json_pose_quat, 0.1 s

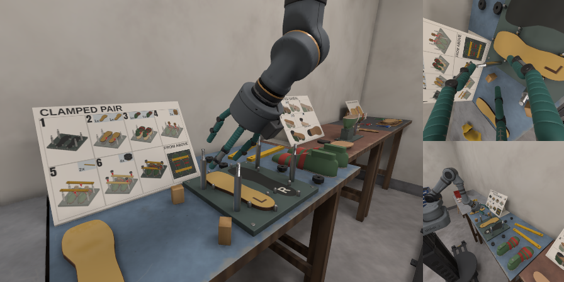R 532 20 142, 64 5 -77, -32 -89 -32, 87. Base. Camera 149 352 311, 76 -60 -26, -62 -79 0
{"arm": {"position": [0.532, 0.020, 0.142], "rotation": [0.100, -0.917, 0.212, -0.323], "gripper": 0.087}, "base": [0.000, 0.000, 0.000]}

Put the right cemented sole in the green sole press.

{"arm": {"position": [0.527, 0.075, 0.144], "rotation": [0.096, -0.914, 0.224, -0.325]}}
